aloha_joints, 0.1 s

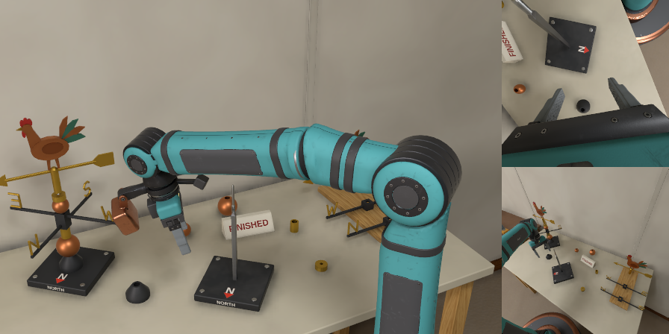R joints -18 -4 108 -9 87 -38, 555 125 192, -13 -21 -97, -84 54 0, 82. Camera -389 770 992, 65 -59 -48, -67 -74 -1
[-0.319, -0.066, 1.876, -0.164, 1.525, -0.662, 0.75]

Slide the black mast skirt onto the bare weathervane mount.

[-0.393, 0.001, 1.898, -0.226, 1.454, -0.770, 0.75]
